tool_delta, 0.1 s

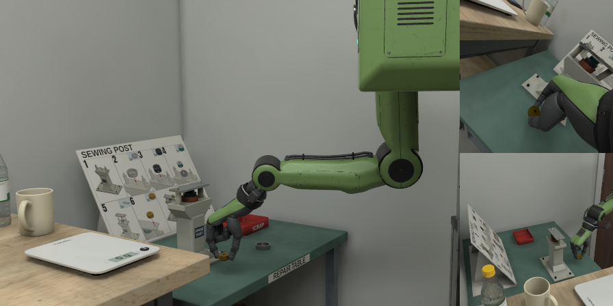R -22 434 1356, 0 100 0, -92 0 39, 11, tips 15 29 124, 15 65 125, 7 45 63, -10 42 56. Base. Camera 1265, 0 14 99, 100 2 0

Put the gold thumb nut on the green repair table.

R503500525500500498489t501514496i502487496m500500500r500500500 B500500500
